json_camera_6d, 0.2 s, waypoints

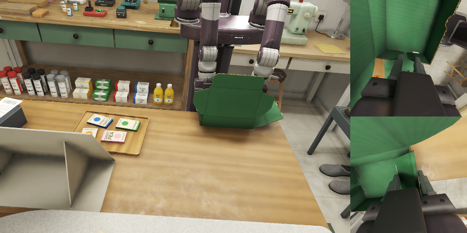R 126 -36 1032, -1 94 34, -100 -1 1, 51. L 317 -48 1031, -7 74 67, 3 -67 74, 32. Base. Camera 1473, 7 -78 -62
{"right": {"position": [0.126, -0.036, 1.032], "rotation": [-0.018, 0.340, -0.940, -1.000, -0.015, 0.013], "gripper": 0.051}, "left": {"position": [0.317, -0.048, 1.031], "rotation": [-0.997, -0.072, -0.032, 0.025, -0.673, 0.739], "gripper": 0.032}, "base": [0.000, 0.000, 0.000]}

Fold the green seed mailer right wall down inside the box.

{"right": {"position": [0.122, -0.024, 1.027], "rotation": [-0.024, 0.186, -0.982, -1.000, 0.005, 0.026], "gripper": 0.051}, "left": {"position": [0.318, -0.043, 1.036], "rotation": [-0.997, -0.069, -0.033, 0.022, -0.673, 0.740], "gripper": 0.035}, "base": [0.000, 0.000, 0.000]}
